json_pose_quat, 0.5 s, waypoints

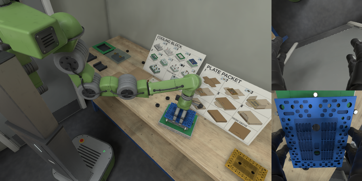R 304 -664 80, -1 0 -100, -100 10 1, 118, tips 18 -67 148, 18 66 147, -18 66 147, -18 -67 147. L 133 488 -8, 0 0 -100, -70 71 0, 126, tips 18 74 147, 18 -74 147, -18 -74 147, -18 74 147. Base. Camera -305 -644 832, 64 28 -71, 41 -91 0
{"right": {"position": [0.304, -0.664, 0.080], "rotation": [0.003, 0.671, -0.742, -0.001], "gripper": 0.118, "thumb": [0.018, -0.067, 0.148], "index": [0.018, 0.066, 0.147], "middle": [-0.018, 0.066, 0.147], "ring": [-0.018, -0.067, 0.147]}, "left": {"position": [0.133, 0.488, -0.008], "rotation": [0.002, 0.381, -0.925, 0.000], "gripper": 0.126, "thumb": [0.018, 0.074, 0.147], "index": [0.018, -0.074, 0.147], "middle": [-0.018, -0.074, 0.147], "ring": [-0.018, 0.074, 0.147]}, "base": [0.000, 0.000, 0.000]}

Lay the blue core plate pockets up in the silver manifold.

{"right": {"position": [0.304, -0.664, 0.069], "rotation": [0.004, 0.670, -0.742, -0.001], "gripper": 0.103, "thumb": [0.018, -0.044, 0.151], "index": [0.018, 0.028, 0.149], "middle": [-0.018, 0.029, 0.150], "ring": [-0.018, -0.024, 0.149]}, "left": {"rotation": [0.001, 0.381, -0.925, 0.001]}}
